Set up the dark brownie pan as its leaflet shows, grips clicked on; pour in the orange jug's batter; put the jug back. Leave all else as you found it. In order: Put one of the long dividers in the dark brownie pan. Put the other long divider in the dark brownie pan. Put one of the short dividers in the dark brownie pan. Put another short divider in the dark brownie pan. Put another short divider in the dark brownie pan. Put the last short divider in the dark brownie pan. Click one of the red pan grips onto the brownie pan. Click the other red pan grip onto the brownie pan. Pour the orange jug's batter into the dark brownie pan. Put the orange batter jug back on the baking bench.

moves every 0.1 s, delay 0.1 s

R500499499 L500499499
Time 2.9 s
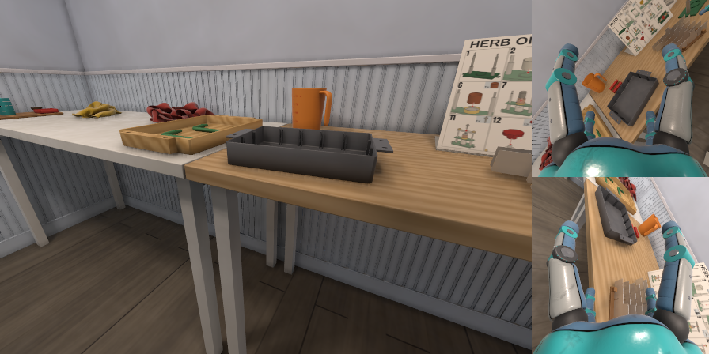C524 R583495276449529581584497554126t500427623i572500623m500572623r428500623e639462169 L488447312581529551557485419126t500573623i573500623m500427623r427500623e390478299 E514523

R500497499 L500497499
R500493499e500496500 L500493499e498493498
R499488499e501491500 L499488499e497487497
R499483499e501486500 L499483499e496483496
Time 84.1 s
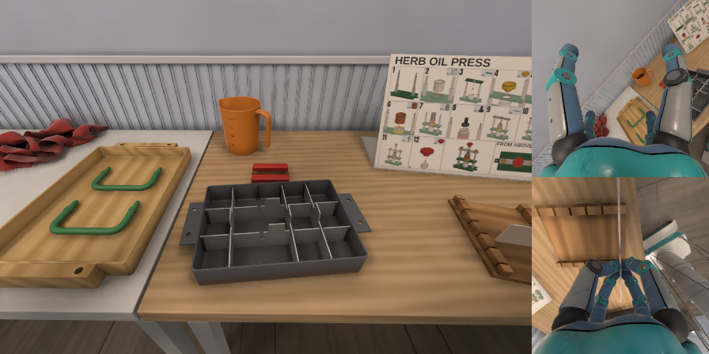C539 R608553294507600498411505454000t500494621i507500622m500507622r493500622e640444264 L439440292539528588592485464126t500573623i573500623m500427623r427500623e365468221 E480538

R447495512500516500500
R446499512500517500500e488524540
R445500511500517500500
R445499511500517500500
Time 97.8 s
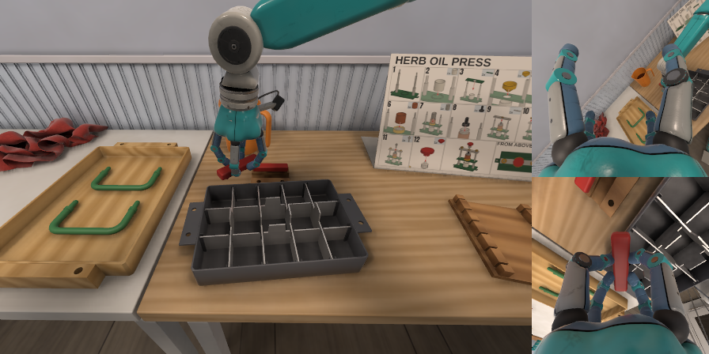C539 R484558334491599509500509400028t500481621i521500623m500522623r480500622e556480315 L439440292539529588592485464126t500573623i573500623m500427623r427500623e365468221 E480538

R486499483500481500500
R485499484500481500500i459501465m501459466r539501470
R485499484500481500500i459501465m501459466r539501470e486498498
R486500484500482500500i459501466m501459466r539501470e489500497
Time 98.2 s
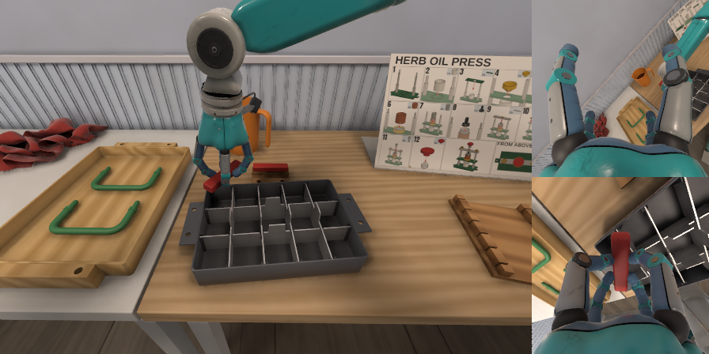C539 R479559328489599506524508403028t500481621i521500623m500522623r480500622e553481315 L439440292539529588592485464126t500573623i573500623m500427623r427500623e365468221 E480538

R486500483500482500500i459501465m501459465r539501470e488501497
R486499484500481500500i459501465m501459465r539502470
R486499484500481500500i459501465m501459465r539502470
R485499484500481501500i459502465m501459465r539502470
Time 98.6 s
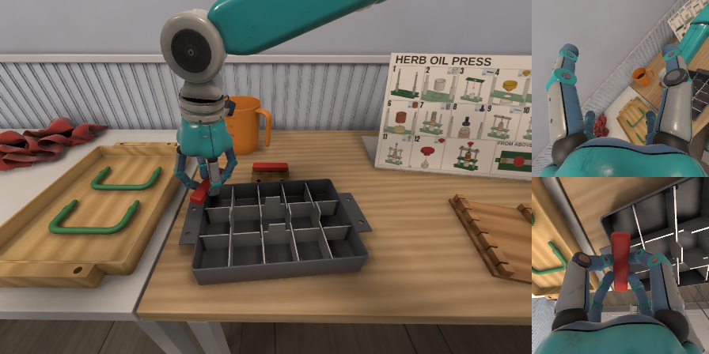C539 R473559321488599503550508414028t500481621i521500623m500522623r480500622e547480313 L439440292539529588592485464126t500573623i573500623m500427623r427500623e366468221 E480538

R485500483500481501500i459502465m502459465r539502470
R486504484500482500500t500525484i459502465m502459465r539502470
R488510486500484500500i459502465m502459465r539502470
R492516490500490500500i459502465m502459465r538502470
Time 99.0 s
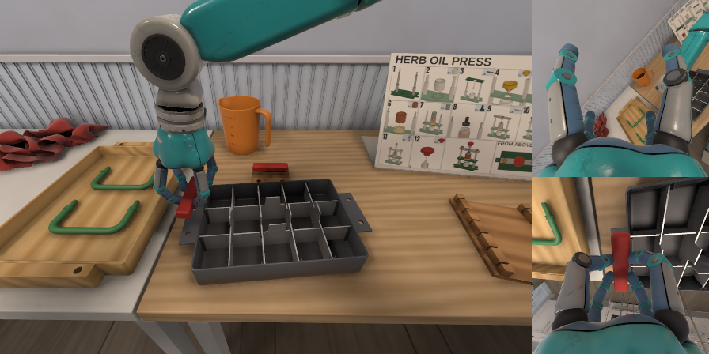C539 R466561314488599499573508433028t500481621i521500623m500522623r480500622e540483310 L439440292539529588592485464126t500573623i573500623m500427623r427500623e366468221 E480538

R497518495500496500500i459502465m502459465r538502470
R500512499i459502465m502459465r538502471
Ri459502465m502459465r538502471
Ri458502465m502459465r538502471
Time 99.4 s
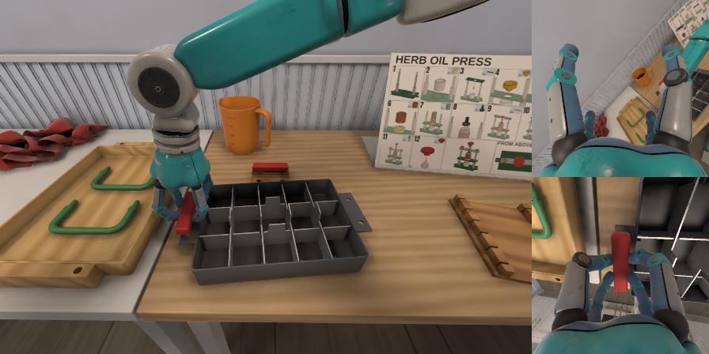C539 R465567313488599498576508435028t500481621i521500623m500522623r480500622e539487309 L439440292539529588592485464126t500573623i573500623m500427623r427500623e366468221 E480538

Ri458502465m502459465r538502471
Ri458502464m502459464r538502471
Ri458502464m502459464r538502471
Ri458502464m502459464r538502471
Ri458502464m502459464r538502471
Ri458502464m502459464r538502471
Ri458502464m502459464r538502471
Ri458502464m502459464r538502472
R501500499501500499500i458502464m502459464r538502472
R501501499502500498500i458502464m502459464r538502472
R500501498502500498500t500525485i458502464m502459464r538503472
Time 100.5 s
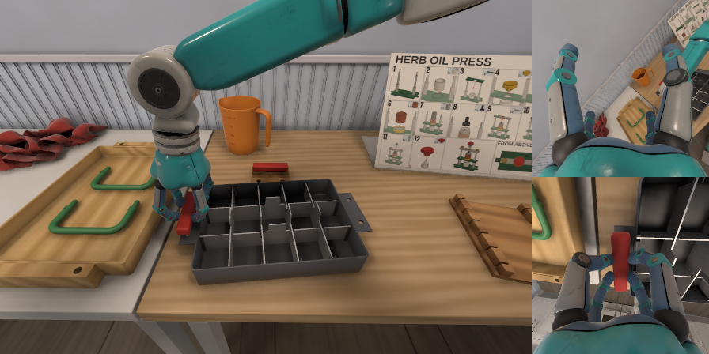C539 R465567313489599500576508435028t500481621i521500623m500522623r480500622e538487308 L439440292539529588592485464126t500573623i573500623m500427623r427500623e366468221 E480538

R500501498501500498500i458502464m502459464r538503472
R500501499i458502463m502459463r538503472
R500502499i458502463m502459463r538503472
R501503499i458502463m502459463r538503472
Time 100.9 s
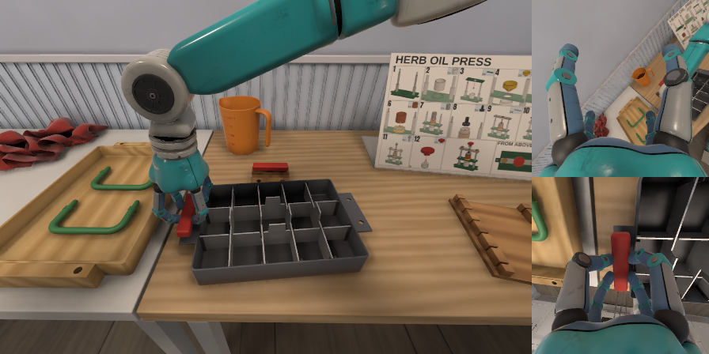C539 R465568312491600500576507435028t500480621i521500623m500522623r480500622e537487308 L439440292539529588592485464126t500573623i573500623m500427623r427500623e366468221 E480538

R501503499i458502463m502459463r538503472
R501504500i458502463m502459464r538503472
R501506500i458502463m502459464r538503472
R501509500i459502464m502459465r538503473
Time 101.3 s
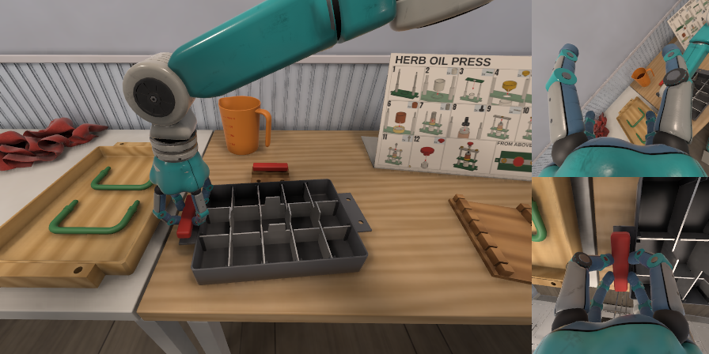C539 R465569313490600500576507435028t500480622i521500623m500522623r480500622e536488308 L439440292539529588592485464126t500573623i573500623m500427623r427500623e365468221 E480538

R501512499i459502464m502459465r538503473
R501513499t500527481i460500467m500460468r539500468
R501514499
hold
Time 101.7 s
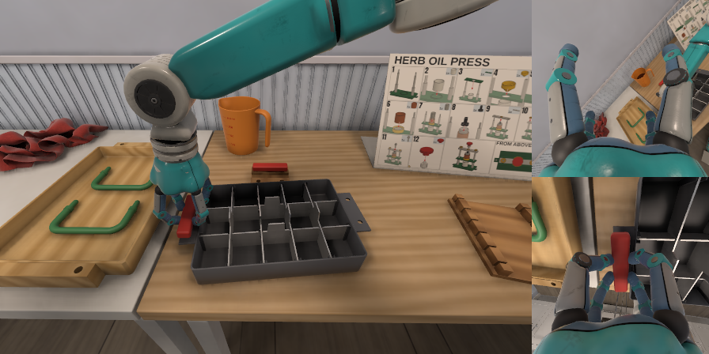C539 R464569313490600500576508435028t500481621i521500622m500522622r480500622e536488308 L439440292539528588592485464126t500573623i573500623m500427623r427500623e365468222 E480538

hold
R501512499
R501509499
R501507499
R501506499
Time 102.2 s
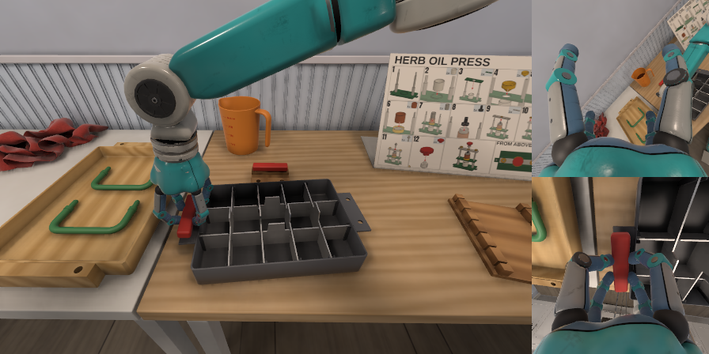C539 R465569313490600500576508435027t500481621i521500622m500522622r480500622e537488308 L439440292539529588592485464126t500573623i573500623m500427623r427500623e365468221 E480538

R501505499
R501504499
hold
R501503499
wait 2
R501498499
R501494499
R500493500
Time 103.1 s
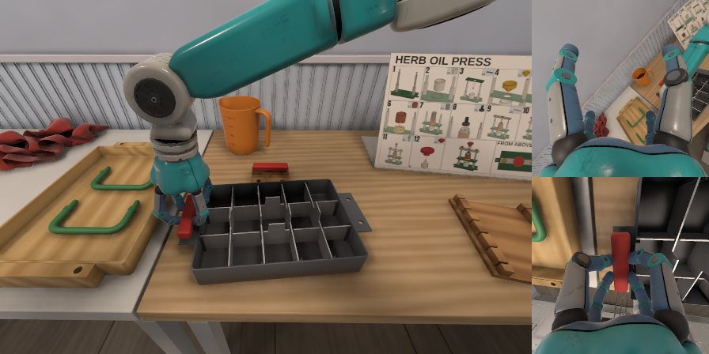C539 R465569312491600500576507435028t500481621i521500623m500522622r480500622e537487308 L439440292539529588592485464126t500573623i573500623m500427623r427500623e366468221 E480538

hold
hold
hold
hold
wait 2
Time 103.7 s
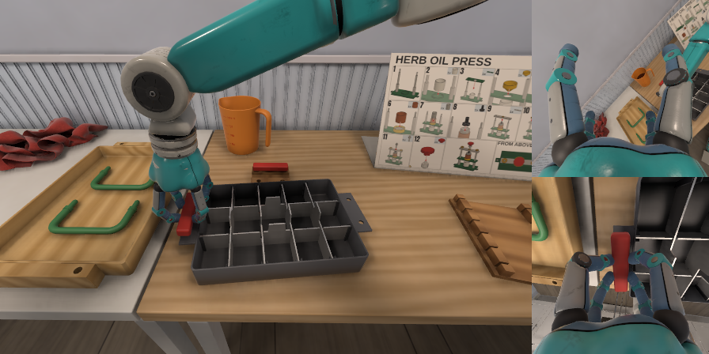C539 R465568313491600500576507435028t500481621i521500623m500522622r480500622e537487308 L439440292539529588592485464126t500573623i573500623m500427623r427500623e366468221 E480538

R500499499501500498500
R499499499501500496500
R499500499501500496500
R500500499500500496500
R500500500500500496500
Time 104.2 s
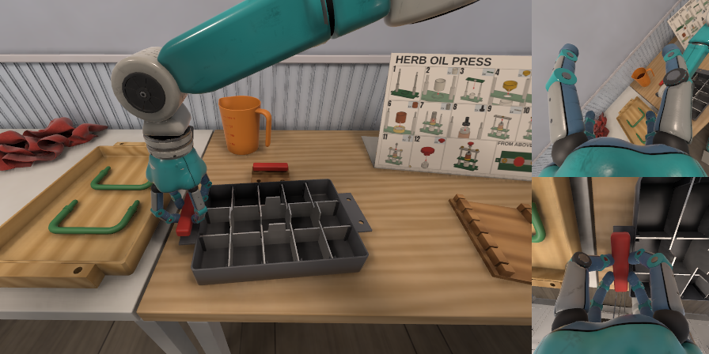C539 R465568312496600501576504435027t500481621i521500623m500522622r480500622e534487306 L439440292539529588592485464126t500573623i573500623m500427623r427500623e366468221 E480538

R500499500501500497500
R500499499501500498500
R500499499
hold
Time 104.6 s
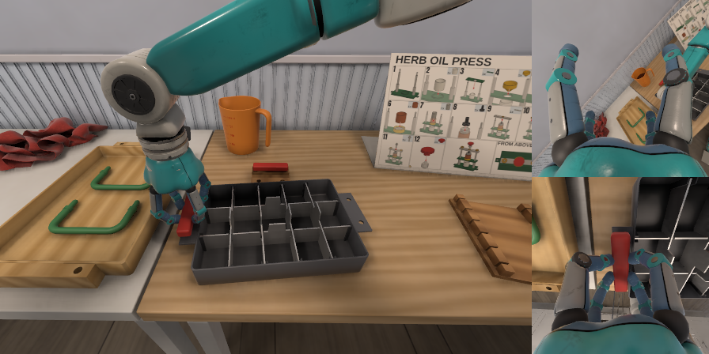C539 R465568313500600502576501435027t500481621i521500623m500522622r480500622e532487305 L439440292539529588592485464126t500573623i573500623m500427623r427500623e366468221 E480538

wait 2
R500498499
R499498499501500499500
R499499499e495497498
R500501498
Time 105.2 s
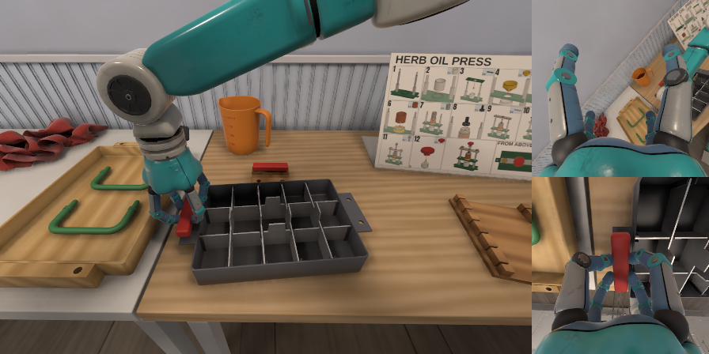C539 R464568312501600503576501435027t500481621i521500623m500522622r480500622e531487305 L439440292539529588592485464126t500573623i573500623m500427623r427500623e366468221 E480538

R500502499
R500503499
R500504499
R500506499
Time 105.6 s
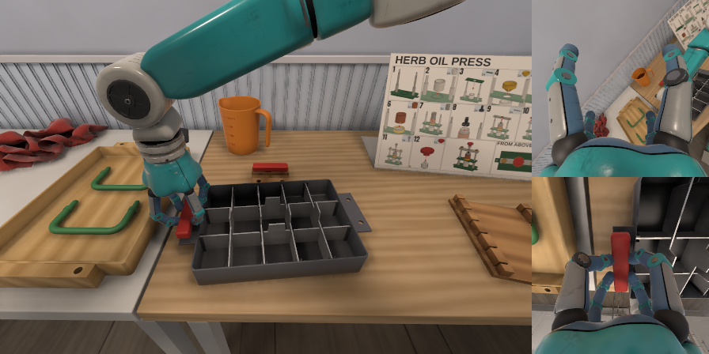C539 R464569312501600503576501435028t500481621i521500623m500522622r480500622e530487305 L439440292539529588592485464126t500573623i573500623m500427623r427500623e365468221 E480538

R501509499
R501512499
R501513499
R501514499
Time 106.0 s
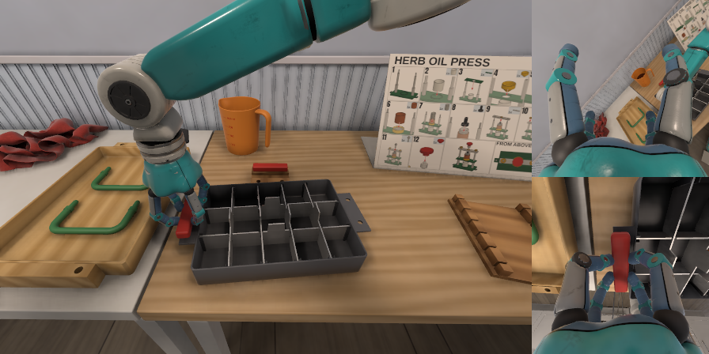C539 R464569313500600502576501435028t500481621i521500623m500522622r480500621e530487305 L439440292539528588592485464126t500573623i573500623m500427623r427500623e365468222 E480538

R501515499
R501514499
R501512499
R501510499
R501508499
R501506499
